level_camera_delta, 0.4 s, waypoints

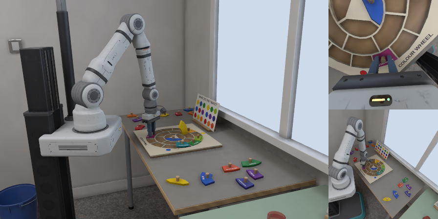R -82 544 1506, 0 100 0, -53 0 -84, 23. Base. Camera 575, -1 26 97, 100 2 0

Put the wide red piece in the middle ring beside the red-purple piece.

R499491502500500500506
